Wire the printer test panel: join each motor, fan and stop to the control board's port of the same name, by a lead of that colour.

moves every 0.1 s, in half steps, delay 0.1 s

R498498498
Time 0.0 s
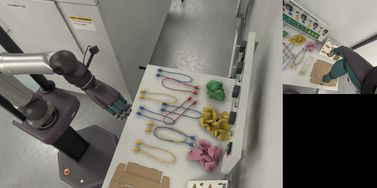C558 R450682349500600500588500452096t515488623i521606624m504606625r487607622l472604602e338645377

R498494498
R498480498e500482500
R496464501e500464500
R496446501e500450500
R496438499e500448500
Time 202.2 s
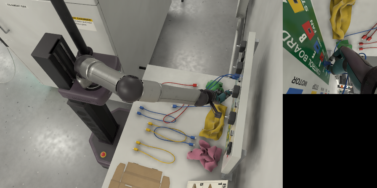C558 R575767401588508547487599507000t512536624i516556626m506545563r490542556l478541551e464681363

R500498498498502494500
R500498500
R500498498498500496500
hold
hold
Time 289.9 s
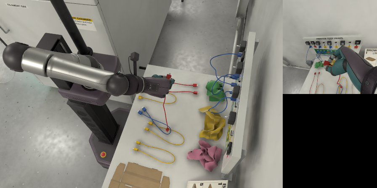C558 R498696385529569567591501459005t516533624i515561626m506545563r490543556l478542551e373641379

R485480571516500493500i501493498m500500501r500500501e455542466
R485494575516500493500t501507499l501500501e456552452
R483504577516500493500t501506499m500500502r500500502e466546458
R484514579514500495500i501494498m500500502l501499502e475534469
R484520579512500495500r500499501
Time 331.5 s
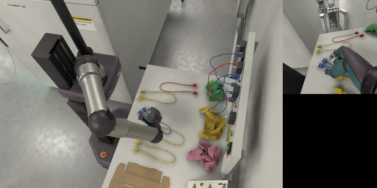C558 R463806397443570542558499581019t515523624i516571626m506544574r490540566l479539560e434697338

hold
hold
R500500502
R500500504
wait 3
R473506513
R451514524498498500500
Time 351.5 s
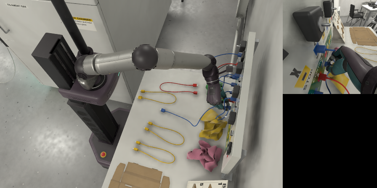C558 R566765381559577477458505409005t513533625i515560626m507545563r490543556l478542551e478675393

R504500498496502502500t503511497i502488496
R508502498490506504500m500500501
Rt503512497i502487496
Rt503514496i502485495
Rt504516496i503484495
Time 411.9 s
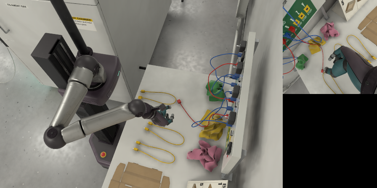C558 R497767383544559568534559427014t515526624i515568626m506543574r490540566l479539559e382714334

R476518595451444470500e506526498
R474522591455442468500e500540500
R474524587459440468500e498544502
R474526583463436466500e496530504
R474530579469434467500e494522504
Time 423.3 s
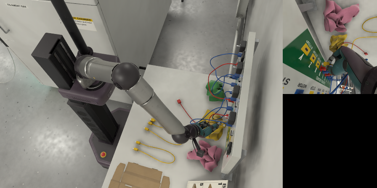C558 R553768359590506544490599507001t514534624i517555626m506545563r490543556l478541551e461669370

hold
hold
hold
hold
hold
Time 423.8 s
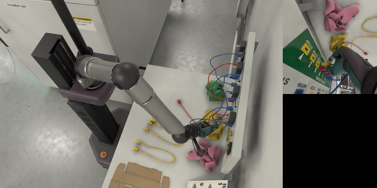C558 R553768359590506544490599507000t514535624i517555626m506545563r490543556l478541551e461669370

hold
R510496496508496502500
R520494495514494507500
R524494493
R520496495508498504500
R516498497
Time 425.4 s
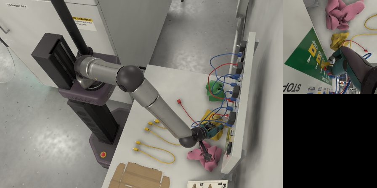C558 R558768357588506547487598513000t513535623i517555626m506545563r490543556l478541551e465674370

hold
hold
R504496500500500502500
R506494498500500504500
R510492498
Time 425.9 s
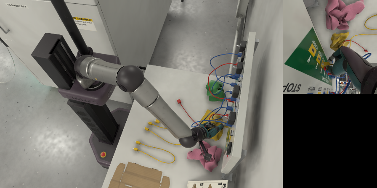C558 R558768357588506547486598513000t513535623i517555626m506545563r490543556l478541551e465674370

R512492497500500502500
R514492497502500502500
R514494497
R516492497
R516492497500500500500
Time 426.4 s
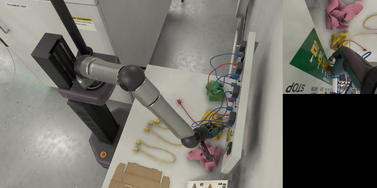C558 R559767357588508547483598514000t512536623i517556626m506545563r490543556l478541551e466675371

R514492499
hold
R504496500498502496500
R498498502496502494500
R498498502
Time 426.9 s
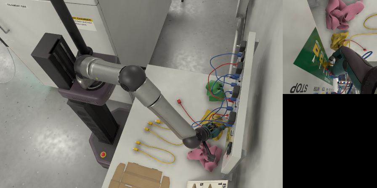C558 R560767357588508547483598514000t512536623i517556626m506545563r490543556l478541551e466675371

hold
R500498502500500498500
hold
hold
Rt503515495i502482493
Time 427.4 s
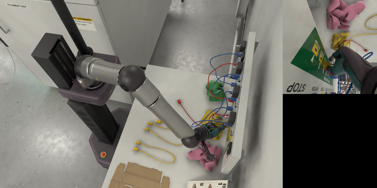C558 R560767357588507547485598513000t512536623i517556626m506545563r490543556l478541551e466675370

Rt501505499i500494498
Rt500499500i500501500
Rt501497500i501503500
Rt501495500i501504500
Rt502486500i499514499m500499505r500498503l500499502
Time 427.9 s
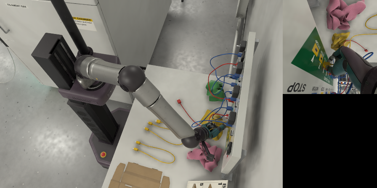C558 R560767357588507547485598513005t512532623i517560626m506545563r490543556l478541551e466675370

Rt502490501m500499504r500499503l501498505
Rt502495501i499508500m500499509r500498506l500499504
Ri499501500m500500506r500499503
Rm500500506l500500502
Rm500500502r500500502
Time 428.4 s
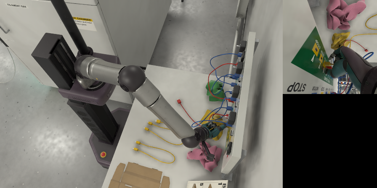C558 R560767357588507547485598513018t515523624i515571625m507543573r490541562l478540557e466675370

Rm500500502
R496498498r500500502l501500502
R487498485r500500502
R473498467r500500502
R454502448l500500501
R439506437r500499501e479506471
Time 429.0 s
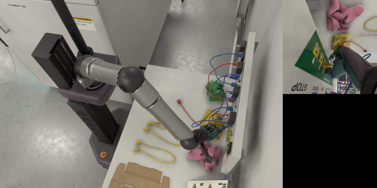C558 R557767352588507547485598513018t515523624i515571625m507543574r490541565l479540559e464675368

R417510432r500499501l500499501e469500467
R399508433e460492464
R378502449e449476466
R371498468498498500500e447466474
R392494489492484502500e462470488
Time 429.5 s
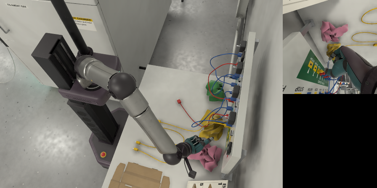C558 R535769340588507547485598513018t515523624i515571625m507543574r490540566l478539560e455671361

R422494503486468501500e482484497
R448494510480454503500
R458494510478448501500
R459492512476444499500
R461490514476442495500
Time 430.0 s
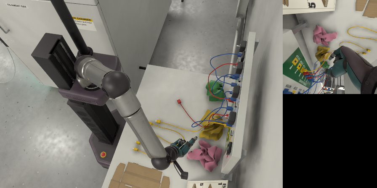C558 R521768342570516570483598494018t515523624i515571625m507543574r490540566l478539560e453669361

R463490516476440491500
R465492518476438489500
R469494521477436483500
R471494525477436479500
R473496527477436475500
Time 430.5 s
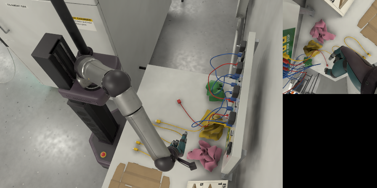C558 R512767346534526591501596472018t515523624i515571625m507543574r490540566l478539560e454668362

R473496527477434471500
R475498529477434467500
R477500531480434463500
R477500533482434459500
R477502533482434457500
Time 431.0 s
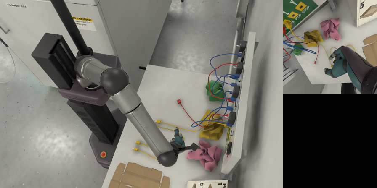C558 R506768353495537593540586467018t515523624i515571625m507543574r490540566l478539560e451665363

R476504535484432455500
R476506539486432455500
R476508543490432454500
R474510543492434454500
R474514547494434454500
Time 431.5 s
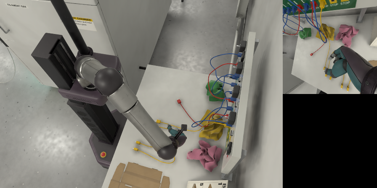C558 R499770360466553578577563491018t515523624i515571625m507543574r490540566l478539560e447664361

R474518547496434456500
R474524551500432458500
R472530553504434462500
R474534555506434464500e509530484
R474540555507434468500
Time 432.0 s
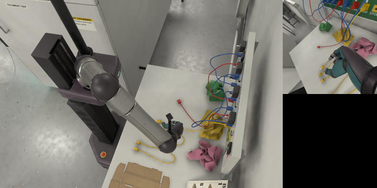C558 R493776370451566557587536533018t515523624i515571625m507543574r490540566l478539560e445667357

R478546555511436470500
R482554553513438475500
R490560550515440479500
R496566546517440483500
R504572540519442487500
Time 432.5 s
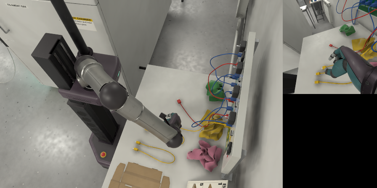C558 R490790381440572536563514576018t515523624i515571625m507543574r490540566l478539560e452679354

R511578533519444489500
R513580525518450491500
R511576517518456493500
R506554510514468497500
R502530506
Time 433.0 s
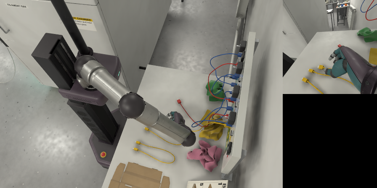C558 R492805385434571524535500594018t515523624i515571625m507543574r490540566l478539560e464702356

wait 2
R498500500
hold
R498500500
R494502502
R473512511500498500500
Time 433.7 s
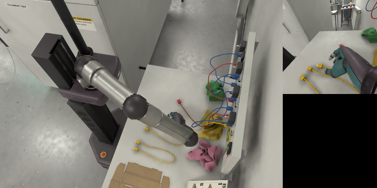C558 R492806385434571524534500594018t515523624i515571625m507543574r490540566l478539560e465704356

R451522520
R443524523500496500500
R449524520
R469524513
R484528507
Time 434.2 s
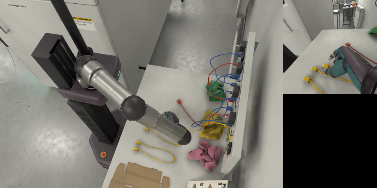C558 R482811389433571522532500595018t515523624i515571625m507543574r490540566l478539560e463703355

R494526500
R496520496
R498512494
hold
hold
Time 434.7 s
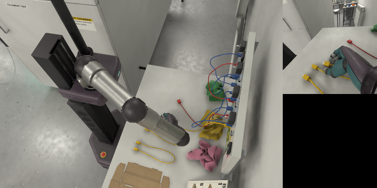C558 R482815388433571523532500595018t516524624i515571625m507543574r490540566l478539560e463707354

Rt499499500
hold
R496500500t499504500i500495500
hold
Rt499505500i500495500
Rt499505500i500495500
Ri500495500
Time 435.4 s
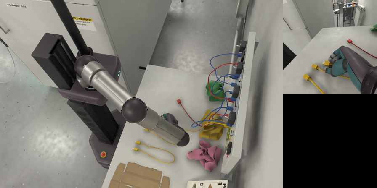C558 R482815388433571523532500595011t516529625i515566626m507543574r490540566l478539560e463707354

Rt499504500i500494500
R498496500t499505500i500494500
R498484500t499505500i501494500
R498468500t500505498i501493498
R498440502t501512496i502487495m500500497r500500498l501501498
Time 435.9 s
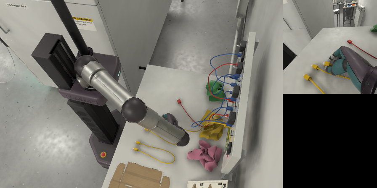C558 R482813388433571522532500595005t515531625i516561626m507543574r490540566l478539560e462705354

R500424502i502489495r500500497
R500438502t502513496i502489496m500500497r500500497l501501497
R498466502m500500497r500500497
Rm500500497r500500497l500500498
Rt501512497m500500497r500500497l500500498
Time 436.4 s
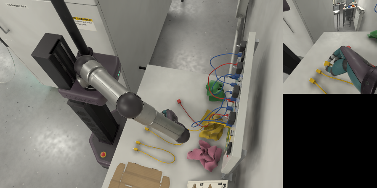C558 R482803388433571522532500595004t516532624i516560625m507544569r490540562l479540556e460696354

hold
Rm500500497r500501497l500501498
R500498500500502502500
R502488500496512504500m500500497r500501498l500501498
R506476502492524506500
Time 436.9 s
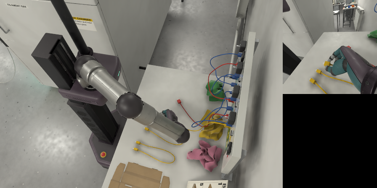C558 R482802388433570524535502594005t516532625i516560625m507544565r490541558l478541553e460696354

R510466502486542509500m500501498r500501498l500501498
R516460505481554511500
R522456507477564511500
R526452509476566509500t502512497m500501499r499502499e464412510
R528446511476566505500e461406518
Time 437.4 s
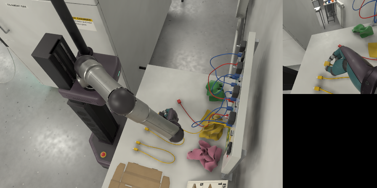C558 R486794390440570539566516573005t516532625i516560625m507545563r490542556l478542551e453681354

R530442511476566503500
R532438511476568501500
R533432513476568499500
R535428516476568497500
R537424516476566495500
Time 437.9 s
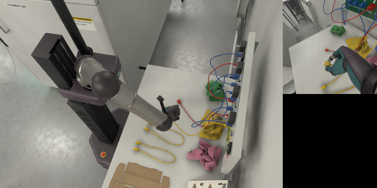C558 R495781393463578550592526528005t516532625i516560625m507546563r490543556l478542551e443660361

R541420518476566491500
R543418518476566489500
R545416518477566487500
R545416518477566485500
R547416518479566483500t502513496i502487496
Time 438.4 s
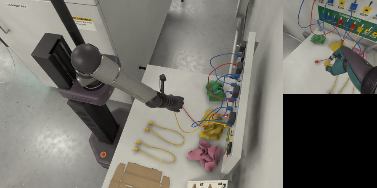C558 R506763397494588547595519475005t516532625i516560625m507546563r490543556l478542551e431642376

R547416518481566481500
R551418518483566479500t502516495i502485495
R553420516483566477500t502518494i503482494
R557424517485564475500t502520493i503480493
R559430517487564473500t502522491i504478491
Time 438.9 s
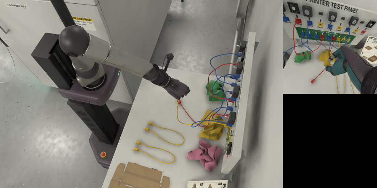C558 R519746400528592529573500431005t517533625i516560626m507546563r490543556l478542551e426634387

R563436515491564472500t502524491i504476490
R565446513493566472500
R570454511497566470500t503523491i501475489
R572466509499566470500
R574478505503564470500
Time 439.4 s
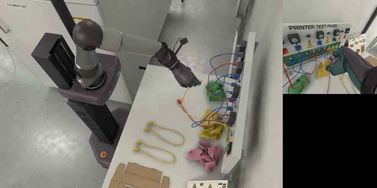C558 R537734401557582502525485404004t516534624i520560626m507546563r490543556l478542551e440638391

R576492503507564470500e612564511
R580508500513564471500
R582522496515562471500
R580532492517556475500t506520493i499478491
R575536489515546481500t506513496i498484494
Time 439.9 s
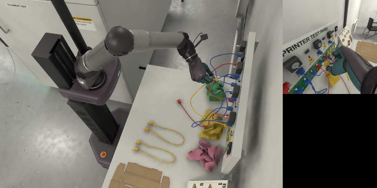C558 R555737400569570481477495403004t516533624i519560626m507546563r490543556l478542551e463653395

R569536485511530486500t506512497i498486495
R561532483t503515495i500484494
R541520486t501518494i502483494
R520508493t500520493i504481493
R504500498t499512496i502487496
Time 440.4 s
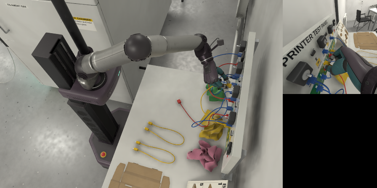C558 R566742398569568476468499405005t520533625i517560626m507546563r490543556l478542551e473664397

Rt498511496i501488496
hold
Rt499511497
hold
hold
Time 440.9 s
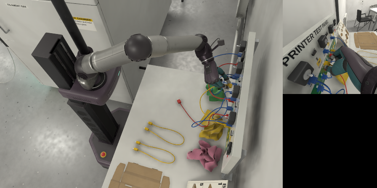C558 R566742398570568476468499405005t518532625i515560626m507546563r490543556l478542551e473664397

hold
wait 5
R506496494494492510500
R514494493487484517500t499511497i502489497
R520494491487486517500t498510497i502490497
R518496491
